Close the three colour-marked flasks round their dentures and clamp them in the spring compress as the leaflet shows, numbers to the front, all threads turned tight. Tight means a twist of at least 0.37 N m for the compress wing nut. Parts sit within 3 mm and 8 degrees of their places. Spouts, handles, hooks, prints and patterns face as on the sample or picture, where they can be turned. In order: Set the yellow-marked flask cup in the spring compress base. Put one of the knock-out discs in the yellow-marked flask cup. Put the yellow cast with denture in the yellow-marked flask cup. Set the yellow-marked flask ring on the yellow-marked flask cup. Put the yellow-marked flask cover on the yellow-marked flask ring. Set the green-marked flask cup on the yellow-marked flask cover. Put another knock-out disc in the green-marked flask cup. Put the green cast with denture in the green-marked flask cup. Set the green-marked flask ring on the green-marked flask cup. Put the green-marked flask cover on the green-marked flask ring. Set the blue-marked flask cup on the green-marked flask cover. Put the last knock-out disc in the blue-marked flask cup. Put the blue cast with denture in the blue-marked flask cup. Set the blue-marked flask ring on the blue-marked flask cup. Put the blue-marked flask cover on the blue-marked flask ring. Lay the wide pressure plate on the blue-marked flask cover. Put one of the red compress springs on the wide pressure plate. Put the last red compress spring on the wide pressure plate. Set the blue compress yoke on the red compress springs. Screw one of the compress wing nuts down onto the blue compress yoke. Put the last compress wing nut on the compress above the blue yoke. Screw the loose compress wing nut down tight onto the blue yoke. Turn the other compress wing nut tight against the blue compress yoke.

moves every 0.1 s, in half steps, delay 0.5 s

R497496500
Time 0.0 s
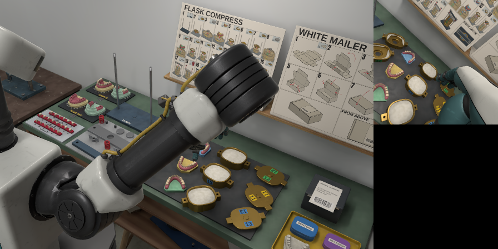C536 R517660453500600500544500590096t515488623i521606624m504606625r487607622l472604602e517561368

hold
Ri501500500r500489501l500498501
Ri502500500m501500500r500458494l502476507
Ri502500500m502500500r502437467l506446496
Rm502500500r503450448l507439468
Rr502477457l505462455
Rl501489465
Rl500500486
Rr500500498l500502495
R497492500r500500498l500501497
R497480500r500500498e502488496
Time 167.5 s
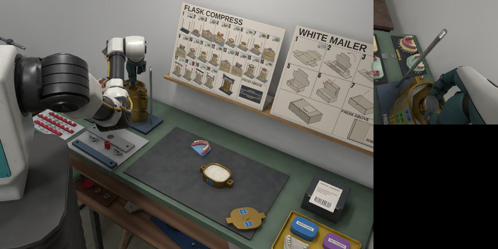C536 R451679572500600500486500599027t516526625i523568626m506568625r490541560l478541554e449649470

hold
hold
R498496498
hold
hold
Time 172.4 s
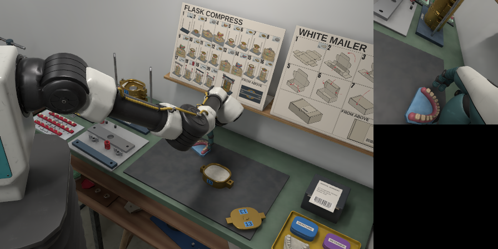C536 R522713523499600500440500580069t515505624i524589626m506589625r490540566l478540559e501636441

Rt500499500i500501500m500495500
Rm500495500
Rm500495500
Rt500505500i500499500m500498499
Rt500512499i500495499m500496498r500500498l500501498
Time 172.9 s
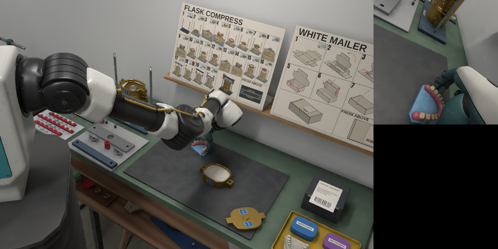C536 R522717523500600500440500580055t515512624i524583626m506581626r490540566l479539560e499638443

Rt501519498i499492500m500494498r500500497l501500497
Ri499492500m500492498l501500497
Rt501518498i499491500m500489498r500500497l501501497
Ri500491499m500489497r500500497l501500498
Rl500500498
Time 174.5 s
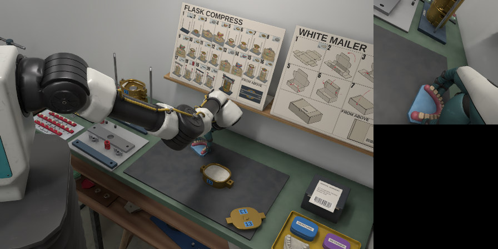C536 R522717523500600500440500580050t515513624i524581625m506575625r490541558l478541552e499638443

R419492484500542500500
R415496485500544502500
R413498485502548502500
R417502485502548500500
R424508486502544500500
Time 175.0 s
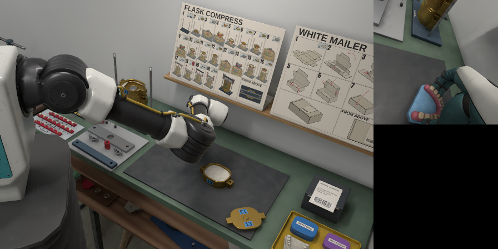C536 R512713521501600499458501591050t515514624i524581625m506575625r490543556l478542551e505636429

R442512490500534500500
R464512495500520500500
R484508498500510498500
R494504500
hold
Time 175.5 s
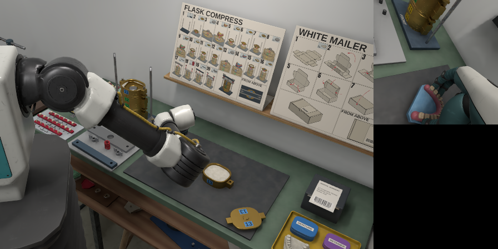C536 R493714517500600500493500600050t515514624i524581625m506575625r490543556l478542551e502643416

hold
hold
hold
hold
hold
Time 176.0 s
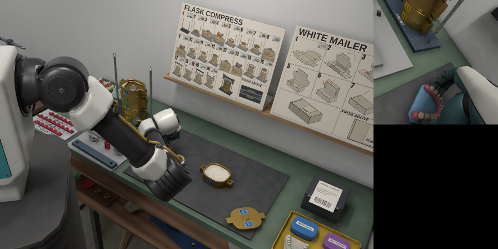C536 R487716516500600500506500600050t515514624i524581625m506575625r490543556l478542551e492653413

R500498502
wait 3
Rt501514498i500494499m500493498
Rt500505500i500498500m500498500
Rt500499500i500501500m500501500
Rt500497500i500503500m500503500
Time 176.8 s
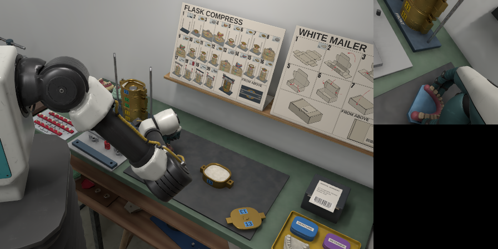C536 R487717516500600500506500600050t515513624i524582625m507576625r490543556l478542551e492654413

Rt500495500i500504500m500505500
hold
Rt500498500i500501500m500506500r500498502l501498502
Ri500498500m500504500r500499504l500499503
Rt500501500r500497505l500499504
R498488500500498500500r500499506l501497504
R498472500500494500500l501498504
R500460500500480500500r500500504
R502460500500456500500l500500502
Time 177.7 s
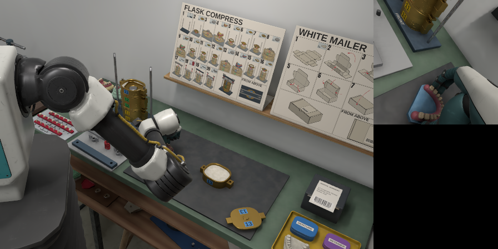C536 R487717516500600500506500600061t515508625i524586625m507582626r490543556l478542551e492653413

R504470500500436500500t500512500i500488500m500488500r500500502l500500502
R504478500500428500500l500500502
R504484500500426500500t500511500i500488500m500488500
R504486500498426500500t500503500
R502486502500426500500t500503500
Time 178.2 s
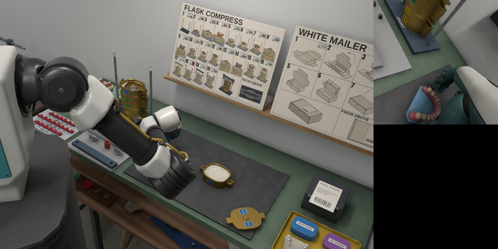C536 R487713516500600500501500600060t515509625i524584625m507584626r490540564l479539557e496650413

R502486502500422502500t500501499i500498499m500498499
R502486500500416502500t501509498i499496499m500496498r500500499l501500499
R502486500500412502500t500502500i500501500m500501500r500500501l501500500
R500488498500410500500i500502501m500502501
R500488498500420500500r500500501
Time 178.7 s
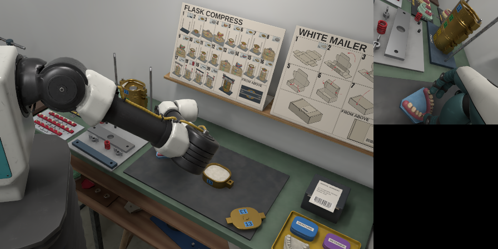C536 R489709516501600500449500586034t515521625i524570626m507570626r490540566l478539559e507635420

R500490498498436500500
R500492498498460500500
R498496498498480500500
hold
hold
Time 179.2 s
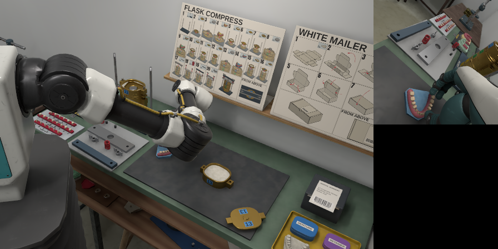C536 R490706516500600501407500536029t515525624i524569625m507569625r490540566l479539559e502638434

R500496498
R500504498
R500528498
R498550498
R496556498500500498500
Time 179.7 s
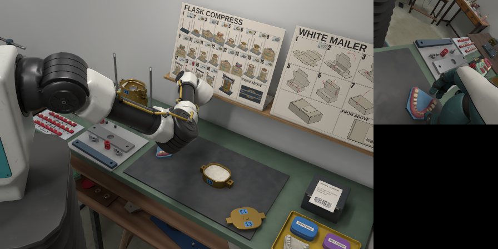C536 R490705516499600500400499505031t515524624i524570626m507570626r490540566l479539560e495642443

R498544500t500506500i500494500m500494500
R498524498
R498510498i500493500m500494500
Rt500499500i500493500m500494500
Rt500498500i500494500m500494500
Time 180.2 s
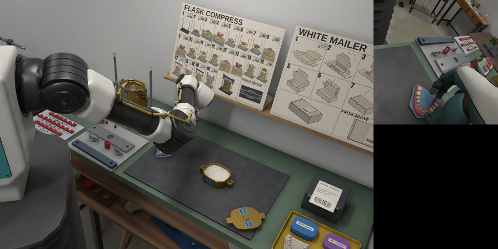C536 R491710516499600500400499505031t515524624i524570626m507570626r490540566l479539560e493644445

Rt500498500i500493499m500494499
Ri500493499m500494499
Ri500494500m500494500
Ri500495500m500495500
Ri499501500m500494500
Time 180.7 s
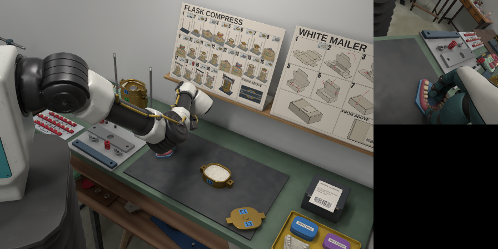C536 R491717516500600500400500505018t515530624i524562626m507563626r490540566l479539560e489646447

Rt501508498i499498498m499498498r500500499
Rt501511498i499497499r500500497l500501498
Rt501511498i499495499m499498498l500500498
R498496498m500496498r500500497l500500498
R498484498t501510498i499494498m500495498r500500497l500500498
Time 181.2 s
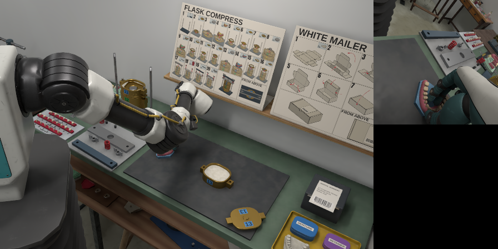C536 R490717517500600500400500505013t515527625i524553626m507555626r490540566l479539560e489646447

R496468500500502500500t501511498i499493498l500500498
R488448508500512500500t501513497i498492497m499494498r499501498l500501498
R477432517500526500500t501514496i498491497m499493497r499501498l500501498
R461428525500542500500t502516495i498490496m499492496r500501498l500501498
R449428534500554500500t502517495i498490496r500501498l500501498
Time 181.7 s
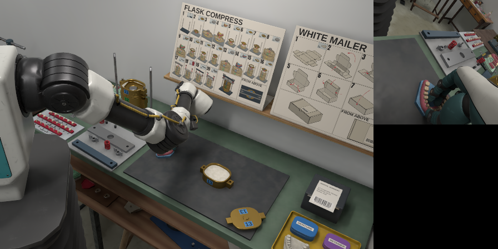C536 R491717516500600500400500505010t515529624i524554626m506554625r491540563l479539557e489646447

R439432538502560500500t502518495i497489496m499491496r500501498l500501498
R437432542502562500500t503520494r500501498l500501498
R437434540500562500500
R439434542500564502500r500501498
R439434542500564502500
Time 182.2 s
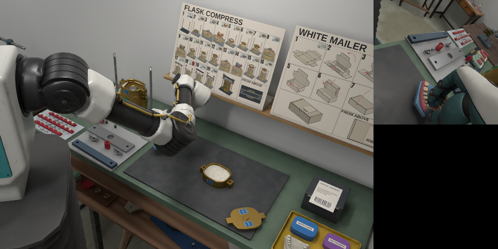C536 R487706519501600499402501519009t514529625i524553626m506554626r490541560l478540554e495643442

R439434542502564502500
R439432544502566500500
R439432546500566500500
R442436550500564500500
R442440554500564500500
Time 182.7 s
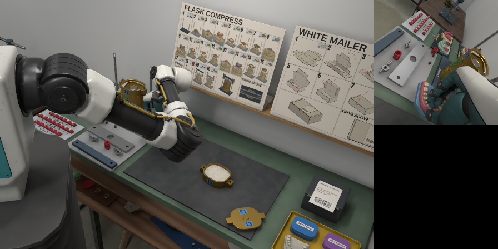C536 R474691529501600499423501563009t514529625i524552626m506553626r490542557l478542552e498643436

R444448558500564498500
R448456564500566498500
R456472571500566498500
R466488579500568498500t504520494i497489495l500500499
R481504581500566498500
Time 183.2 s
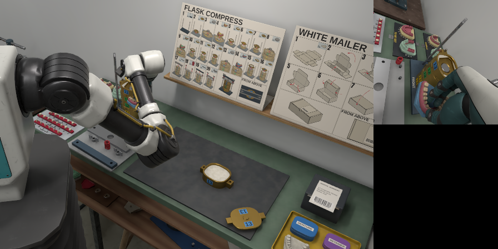C536 R460676540500600500465500593008t514529625i524552626m506553626r490543556l478542552e480655443

R492514578500562498500
R502522562500548498500
R505526542500534498500
R507520520500518498500
R502510506500508500500
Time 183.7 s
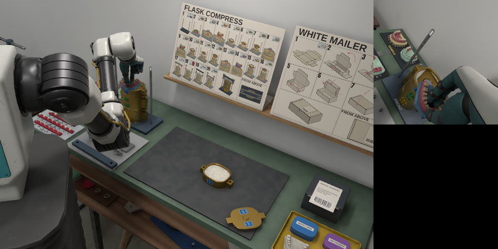C536 R449668555499600500517500599008t514529625i524552626m506553626r490543556l478542551e446657461

R500498500502502500500
hold
hold
hold
hold
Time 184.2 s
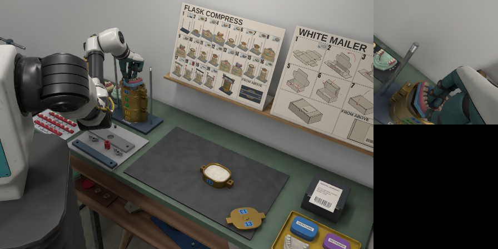C536 R449674569500600499551500586008t515529625i524552626m506553626r490543556l478542551e435649471

hold
R500494496
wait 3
R498496496
R498500498498502496500
R498502498
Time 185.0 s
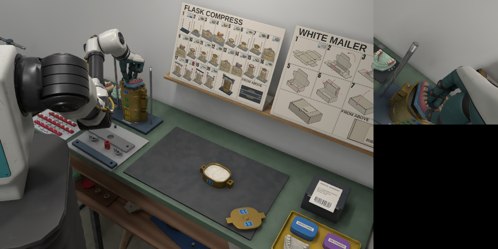C536 R449674569500600500551500586008t515529625i524552626m506553626r490543556l478542551e435649471

R496504498498502496500i497488495
R498506498
R498508496
R500508498
R500508498
R498506498
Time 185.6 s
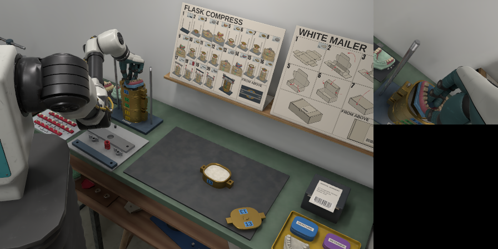C536 R450675569502600499552500585008t515529625i524552626m506553626r490543556l478542551e435649471

R498506496
R498504496
hold
R498500498
hold
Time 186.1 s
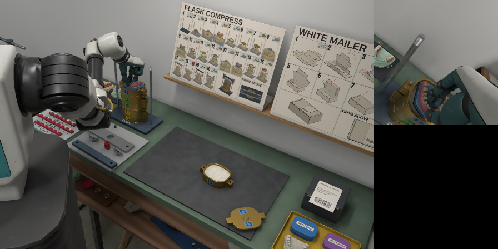C536 R450678569502600499552500585008t514529625i524552626m506553626r490543556l478542551e435649471

hold
R498496498t504519495i497490496m500494497
Rt502509498i499495498m500497498
Rt500499500i500501500m500501500
R498494496t499497500i500502500m500503500
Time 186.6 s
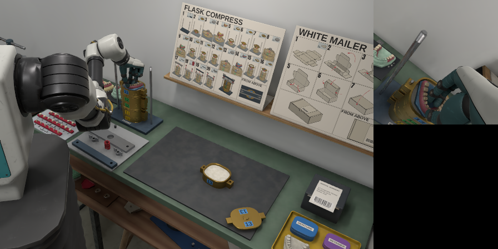C536 R450679569502600499552500585008t514529625i524552626m506553626r490543556l478542551e435650470

Rt500496500i500504500m500505500
Rt500490499i501516500m500516499r500498502l500499501
Rt500495499i501517499m500517499r500499504l501498506
Rt500501500i499513499m500510500r500497505l500499504
Rt501505500i499503500m500501500r500499506l501499503
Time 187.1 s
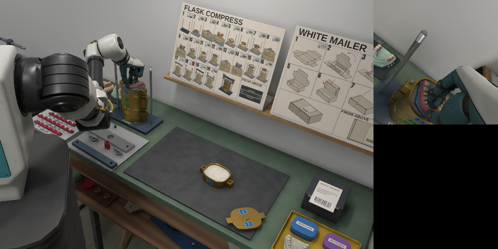C536 R450679569502600499552500585011t515527625i524553626m506554626r490543556l478542551e435650471

R500486496i499498500l500500502
R498466492r500501503
R499450474t500501500r500500502l500500502
R498452444500496500500r500500502
R505468410500494500500t500487500i500513500m500513500l501500502
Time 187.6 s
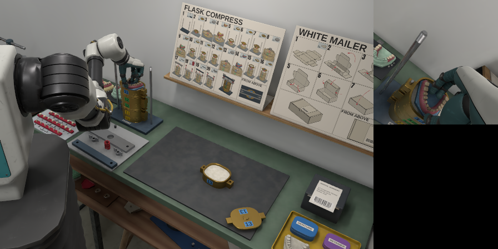C536 R449679569502600499552500585033t514522624i524570625m507570625r490540561l478540555e435650470

R514484385500492500500t500475500i500525500m500524500
R534498379500492500500t500470500i500531500m500531500
R555514388500492502500t500478500
R575530408500492502500l500499501
R594544425
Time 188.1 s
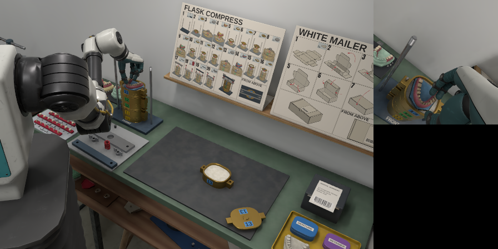C536 R449672563502600499551500586028t515525624i524568625m507569625r490540565l478539558e435652469

R604548441498494500500
R611550451498494500500
R611548457500494500500
R611548461500496502500
R613548460500496502500
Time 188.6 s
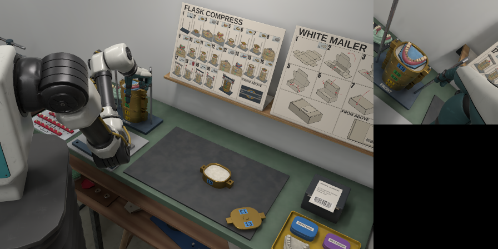C536 R461674538501600500546499589094t515492624i524601625m507602625r490540566l479539559e451664448

R615548462500496500500
R615548462502496500500
R617548462502496500500
R615546462500494500500
R613546462500494500500
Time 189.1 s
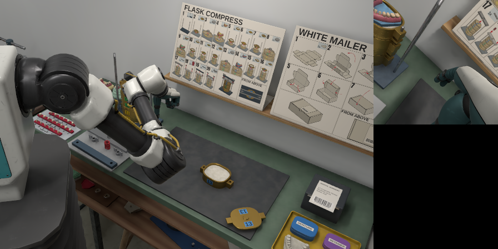C536 R487687528501600499542500591094t515492624i524602625m507602625r490540566l479539560e488655428

R603540465
R585530469502496500500
R555516478
R526506489
hold
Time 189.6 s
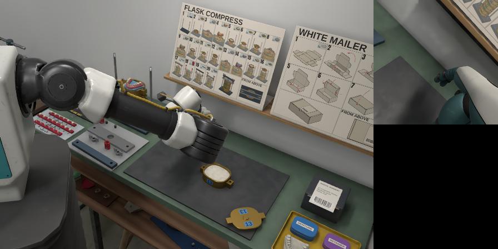C536 R515699519500600499538500592094t515492624i524602625m507602625r490540566l479539560e512627419

hold
hold
hold
hold
hold
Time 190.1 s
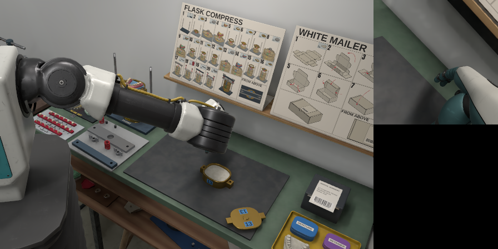C536 R530705514500600500536500593094t515492624i524602625m507602625r490540566l479539560e515620418

R496494498
hold
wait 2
B499501499
B493506489
B483515474
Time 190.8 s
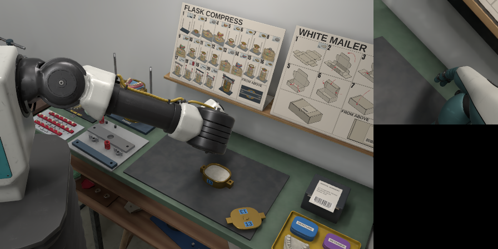C536 R530705514500600500536500593094t515492624i524602625m507602625r490540566l479539560e515620418

B475523460
B473525458
B478519467
B489509484
hold
hold
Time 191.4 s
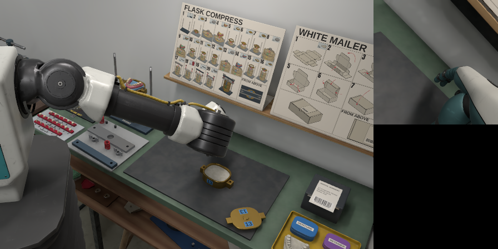C536 R532706508500600499539500592094t515492624i524602625m507602625r490540566l479539560e514620411

hold
hold
hold
hold
hold
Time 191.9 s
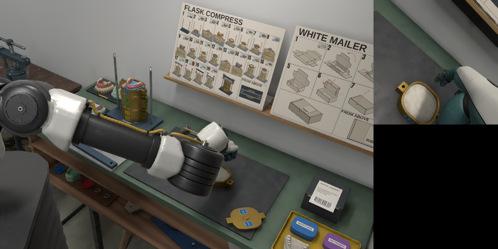C536 R533703481501600501547499588095t515492624i524602625m507602625r490540566l479539560e508621390

hold
hold
hold
R498500500
R496520501
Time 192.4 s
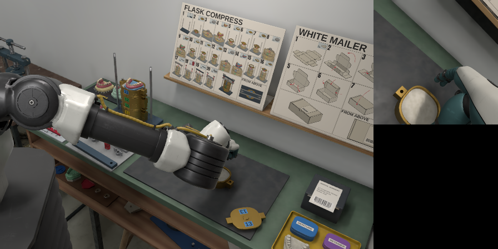C536 R534705484500600500547500588095t515492624i524602625m507602625r490540566l479539560e509620391

R494542503
R494556503
R494550503t500505500i500494500m500495500
R496532501
Rt500505500i500495500m500495500
